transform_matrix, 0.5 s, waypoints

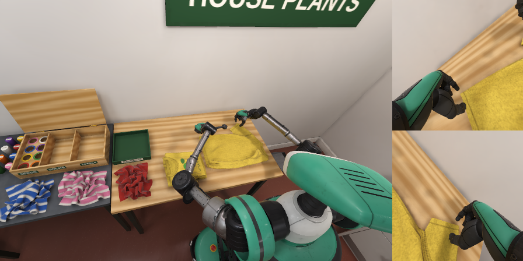R 716 -156 54, 1 0 -100, 96 28 1, 20, tips 15 22 124, 16 72 125, 6 43 74, -10 40 66, -21 39 59. L 658 131 50, 0 0 -100, -100 1 0, 20, tips 15 -22 124, 15 -72 126, 6 -43 74, -10 -40 66, -21 -40 59. Base. Camera -17 449 971, 60 -24 -76, -25 -96 10
right matrix: -0.280 0.960 0.008 0.716 0.960 0.280 -0.002 -0.156 -0.004 0.007 -1.000 0.054; gripper: 0.020; thumb: 0.015 0.022 0.124; index: 0.016 0.072 0.125; middle: 0.006 0.043 0.074; ring: -0.010 0.040 0.066; little: -0.021 0.039 0.059
left matrix: -0.010 -1.000 0.003 0.658 -1.000 0.010 0.004 0.131 -0.004 -0.003 -1.000 0.050; gripper: 0.020; thumb: 0.015 -0.022 0.124; index: 0.015 -0.072 0.126; middle: 0.006 -0.043 0.074; ring: -0.010 -0.040 0.066; little: -0.021 -0.040 0.059
base: 0.000 0.000 0.000

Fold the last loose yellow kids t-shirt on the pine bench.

right matrix: -0.312 0.950 0.008 0.720 0.950 0.312 0.002 -0.155 -0.001 0.008 -1.000 0.017; index: 0.015 0.071 0.125; middle: 0.006 0.044 0.074; little: -0.021 0.039 0.060
left matrix: 0.010 -1.000 0.003 0.660 -1.000 -0.010 0.006 0.131 -0.006 -0.003 -1.000 0.015; middle: 0.006 -0.044 0.074; little: -0.021 -0.040 0.058
